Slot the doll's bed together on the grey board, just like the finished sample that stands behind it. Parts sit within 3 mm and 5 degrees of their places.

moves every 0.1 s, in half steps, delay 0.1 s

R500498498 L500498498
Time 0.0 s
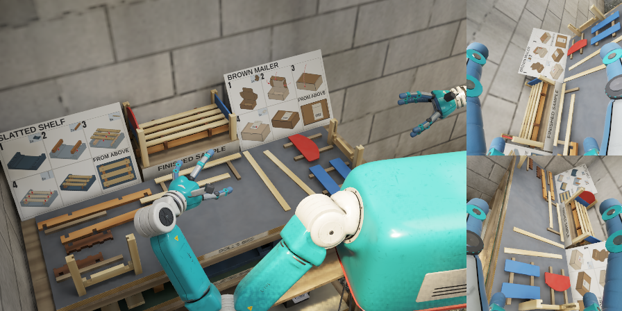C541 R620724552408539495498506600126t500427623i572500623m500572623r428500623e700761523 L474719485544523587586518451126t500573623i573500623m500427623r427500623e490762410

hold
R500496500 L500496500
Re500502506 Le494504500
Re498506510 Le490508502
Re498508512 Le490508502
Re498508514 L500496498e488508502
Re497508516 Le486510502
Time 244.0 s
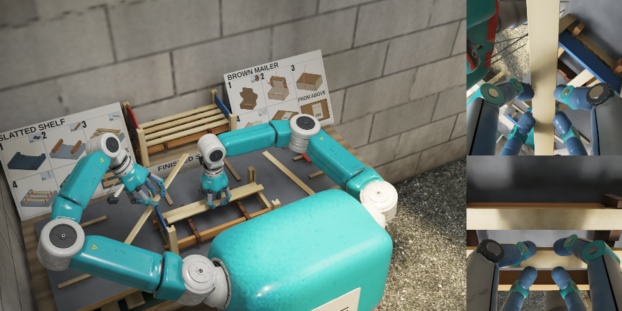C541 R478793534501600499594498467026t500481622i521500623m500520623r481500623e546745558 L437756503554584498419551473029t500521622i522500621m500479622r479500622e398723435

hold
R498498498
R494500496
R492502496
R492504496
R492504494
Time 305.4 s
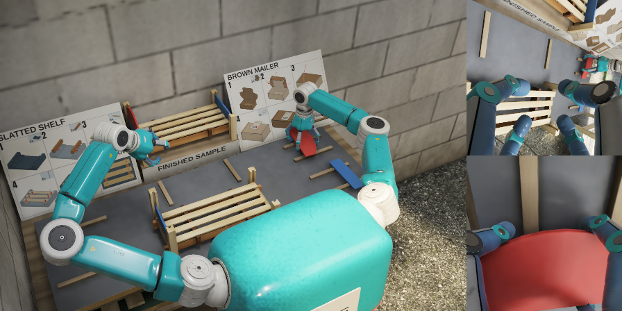C541 R555808627499600501469500405079t500455623i552500624m500548624r464500622e604758573 L435738536538570561486439578041t500527623i527500623m500473623r473500623e397726439

R502456500i486498500m504491500r506498499
R502466500i486498500m504491500r506498499
R500478498i486498500m504491500r506498499
Ri486498500m504491500r505498500
Ri486498500m504491500r504498500
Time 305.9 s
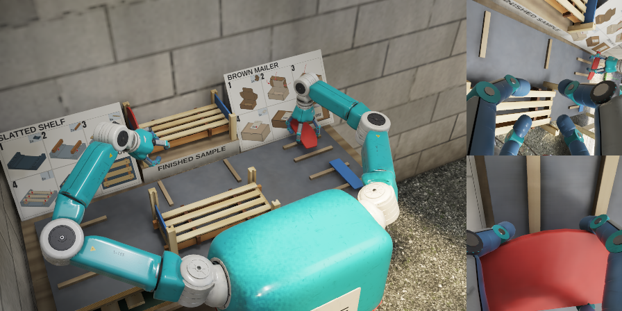C541 R555799627499600501469500405079t500455623i552500624m500548624r464500622e604754573 L435738536538570561486439578041t500527623i527500623m500473623r473500623e397726439

Ri486498500m504491500r504498500
Ri486498500m504491500r505498500 Lt500501500m500499500r499500500
R502490498i486498500m504491500r505498500 L504502502t500508500i507500500m500493500r493500500
R502480498i486498500m504491500r505498500 L510512510
R494468494498504500500i486498500m504491500r505498499e490482502 L515524521t500506500r494500500
R480460485494512498500i486498500m504491500r506498499e476476503 L519530529
R459456473486524496500i486498500m504491500r505498499e454478502 L521530529i502500500
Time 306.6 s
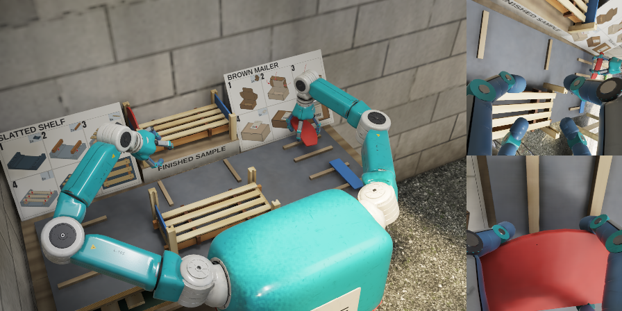C541 R555796627499600500468500405079t500455623i552500624m500548624r464500623e603752573 L437742539537570561486439578054t500534623i533500623m500467623r467500623e396727442

R441460458478534495500t500505500i486498500m504491500r504498500e440484502 L515526523498500500500i501500500
R424464447474544495500i486498500m504491500r504498500e428486500 L510514512
R414472437470552493500i485498500m504491500r504498500
R410474435468554491500i485498500m504491500r505498500 L502498498
R408476433466556491500i485498500m504491500r505498499
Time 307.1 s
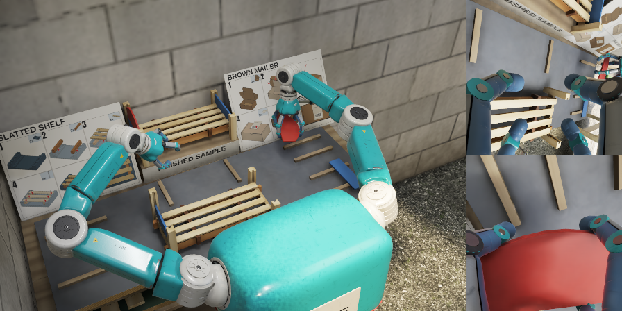C541 R538786615500598480437484424079t500455623i552500624m500548624r464500623e586748573 L440748544538570560487440579056t500535623i534500623m500466623r466500623e397728447

R408478433466556493500i485498500m504491500r505498499
R408478433466556493500i485498500m505491500r505498499
R410476433468556493500i485498500m505491500r504498500
R408476433468556493500i486498500m505491500r504498500
R412478435466556493500i486498500m505491500r504498500e476508491
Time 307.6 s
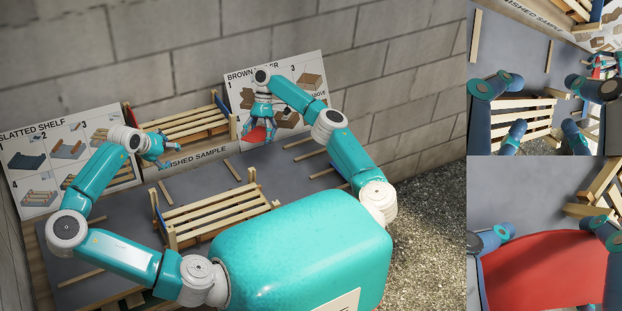C541 R512781596488587453407473473079t500455623i552500624m500548624r464500622e567748569 L440748544537570560487440579056t500535623i534500623m500466623r465500623e397728447

R410478433466558491500i485498500m505491500r505498500
R410478431466558491500i485498500m505492500r505498500
R408478431466558493500i485498500m505492500r505498500
R410478433468556493500i485498499m505491500r505498499
R410478431468556493500i485498499m505491500r505498499
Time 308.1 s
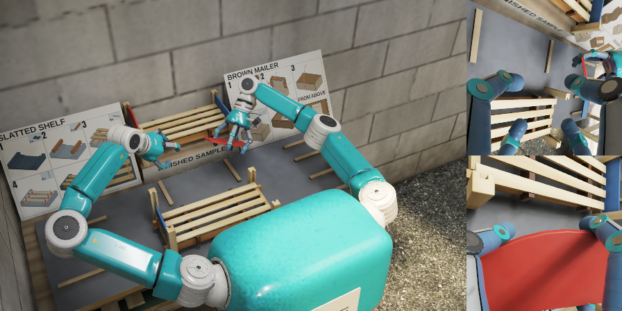C541 R487775577465572440407481531079t500455623i551500624m500548624r463500623e563753568 L440748544537570560487440579056t500535623i534500623m500466623r465500623e397728447

R410478429466558493500i486498500m505491500r505498499e504518502
R410478431466558493500i487498500m505491500r504498500
R416480435470554493500i487498500m505491500r504498500
R422482439472550495500i486498500m505491500r504498500
R440484454478540495500i485498500m505491500r505498500
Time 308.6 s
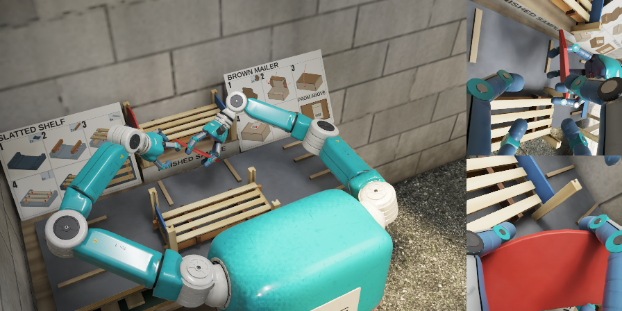C541 R462769559439558446435504576079t500456623i551500623m500548624r463500623e561757567 L440748544537570560487440579056t500535623i534500623m500466623r465500623e397728447

R459488469484528497500i485498500m505491500r505498500
R477494481492516500500i486498500m505491500r505498500
R492496492i486498500m505491500r505498499
Ri486498500m505491500r505498499
Ri486498500m505491500r505498499
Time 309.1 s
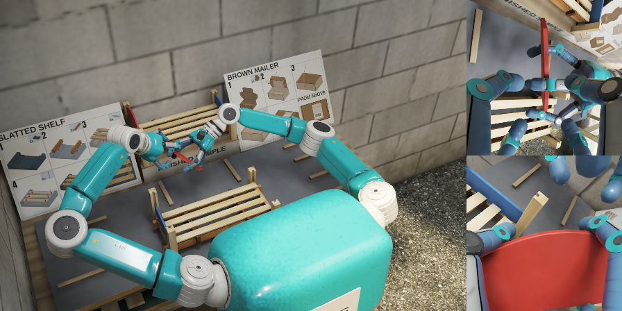C541 R451767551429553453454516587079t500456623i551500623m500548624r463500623e559757566 L440748544537570560487440579056t500535623i534500623m500466623r465500623e397728447

Ri486498500m505491500r504498500
Ri486498500m505491500r504498500 L504500504500498502500
Ri486498500m505491500r504499500 L508506512498498504500
Ri485499500m505491500r505499500 L511516522496496506500
Ri485499500m505491500r505499500 L515524529494496506500e511494534
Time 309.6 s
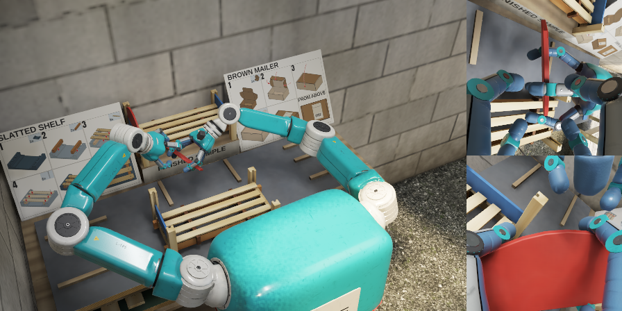C541 R451767551429553453454515587079t500456623i551500623m500548624r463500623e559757566 L441749546536571560487440579056t500535623i534500623m500466623r465500623e397728449

Ri486499500m505491500r505499500 L517528529496498504500e511496534
Ri486499500m505491500r505499499 L515526525
Ri486499500m505491500r505499499 L513522518
Ri485499500m505491500r505499499 L508516512
Ri486499500m505491500r504499500 L506508506
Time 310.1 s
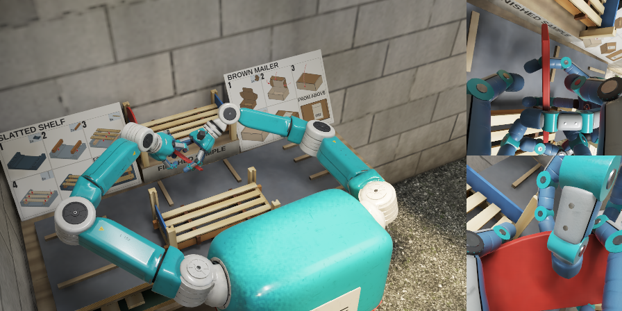C541 R451767551429553453454515587078t500456623i551500624m500548624r464500623e559757566 L444757553533574558487442581056t500535623i535500623m500466623r465500623e400728457

Ri486499500m505491500r504499500
Ri487499500m505491500r504499500
Ri486499500m505491500r505499500
Ri486499500m505491500r505499500 Lt500499500i499500500m500501500r501500500
Ri486499500m505491500r505499500 Lt500495500i495500500m500505500r505500500
Ri486499500m505491500r505499499
Ri486499500m505491500r505499499 Lt500495500i495500500m500505500r505500500
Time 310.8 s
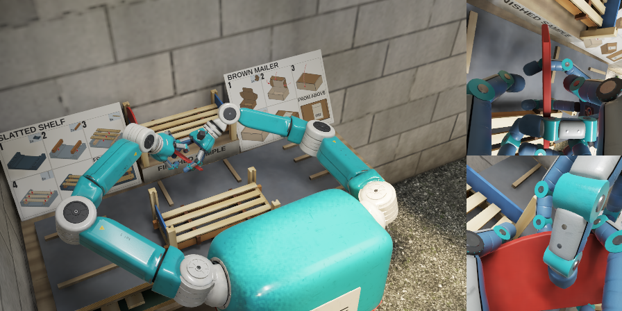C541 R451767551429553453454515587078t500456623i550500624m500548624r463500623e559757566 L445758554533574558487442581051t500532623i532500623m500468623r468500623e400729458

Ri486499500m505491500r505499499 Lt500495500i495500500m500505500r505500500
Ri487499500m505491500r504499500 Lt500495500i495500500m500505500r505500500
Ri487499500m505491500r504499500 Lt500495500i495500500m500505500r506500500
Ri486499500m505491500r504499500 Lt500495500i495500500m500505500r506500500
Ri486499500m505491500r505499500 Lt500495500i495500500m500505500r506500500
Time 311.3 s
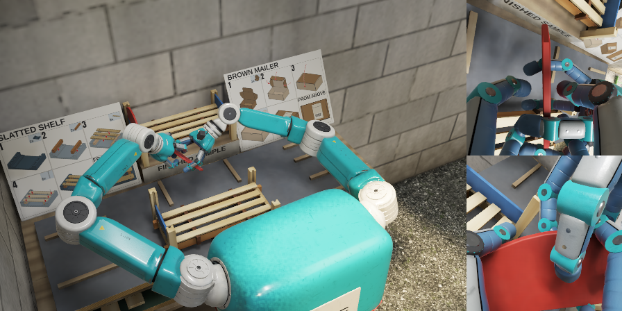C541 R451767551429553453454515587078t500456623i551500624m500548624r463500623e559757566 L445758554533574558487442581037t500525623i525500623m500475623r475500623e400729458

Ri486499500m505491500r505499500 Lt500495500i495500500m500505500r506500500
Ri486499500m505491500r505499499 Lt500495500i495500500m500505500r506500500
Ri486499500m505491500r505499499 Lt500495500i495500500m500505500r506500500
Ri486499500m505491500r505499499 Lt500495500i495500500m500505500r506500500
Ri486499500m505491500r504499500 Lt500495500i494500500m500505500r506500500
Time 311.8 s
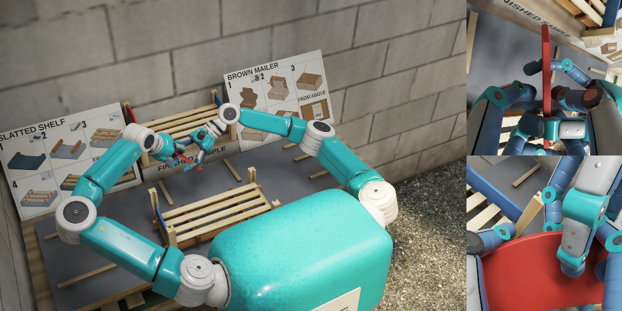C541 R451767551429553453454515587078t500456623i550500624m500547624r464500622e559757566 L445757554533574558487442581022t500517623i519500623m500481623r483500624e400729458

Rt501503500i486499500m505491500r504499500 Lt500495500i494500500m500505500r506500500
Rt501503500i487499500m505491500r504499500 Lt500495500i494500500m500506500r502500500
Rt501503500i487499500m505491500r504499500 Lt500499500i494500500m500506500r501500499
Ri487499500m505491500r504499500 Li494500500m500506500r500500499
Ri486499500m505491500r505499500 Li499500499m500506499
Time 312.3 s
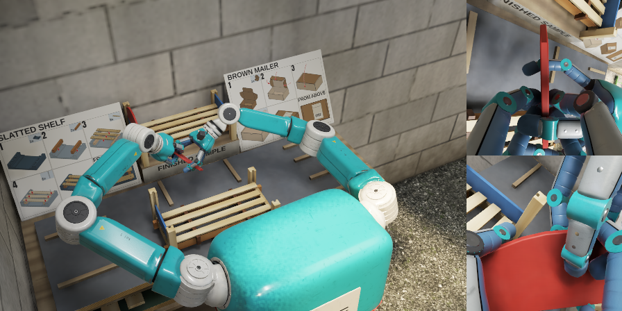C541 R451767551429553453454515587078t500456623i551500624m500547624r463500623e559757566 L445757554533574559487442581011t500513624i512500624m500488624r486500624e400729458

Ri486499500m505491500r505499499 Lt500492496i491500495m500508495r510500495
Ri486499500m505491500r505499499 Lt500483491i481500487m500518487r522500487
Ri487499500m505491500r505499499 Lt500477485i472500479m500527478r531500478
Ri488499500m505491500r504499500 Lt500478485i472500478m500528478r531500477
Rt501504500i488499500m505491500r503499500 Lr529500478
Rt501504500i488499500m505491500r503499500
